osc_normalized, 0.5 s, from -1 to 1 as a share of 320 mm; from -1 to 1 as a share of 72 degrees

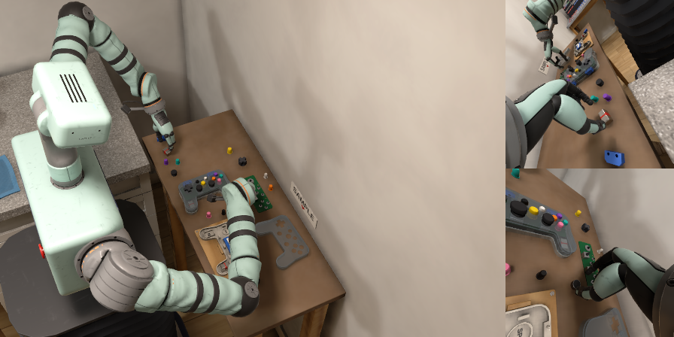R 455 54 40, 0 0 -100, 71 70 0, 16, tips 12 19 105, 13 60 106, 5 36 62. L 325 363 47, 0 0 -100, -30 96 0, 22, tips 13 -15 105, 13 -64 105, 5 -36 63. Base. Camera 4 -836 1452, 29 55 -78, 90 -43 3

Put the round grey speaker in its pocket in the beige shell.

[0.003, -0.003, -0.044, 0.000, 0.000, 0.000, 0.70, 0.003, 0.014, 0.002, 0.000, -0.012, 0.002, 0.000, 0.000, 0.000, 0.000, 0.000, 0.000, 0.000, 0.000, 0.000, 0.45, 0.000, 0.000, 0.000, 0.000, 0.000, 0.000, 0.000, 0.000, 0.000, 0.000, 0.000, 0.000]
